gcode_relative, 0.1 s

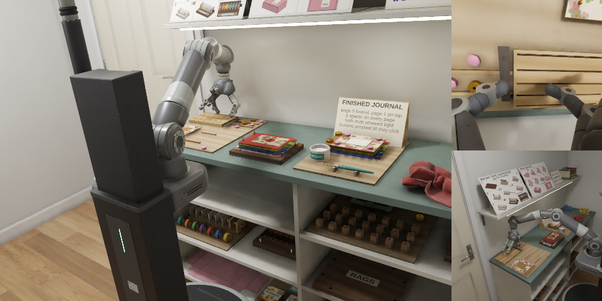R 727 285 883, 1 11 -99, 0 99 11, 60, tips 0 -43 168, 30 125 157, 0 41 170, -30 125 157. Base. Camera -722 -909 1435, 71 60 -37, 61 -79 -11

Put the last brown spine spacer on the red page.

G91 G1 X-0.6 Y1.0 Z-9.0 A0.0 B0.0 C0.0 S60.4
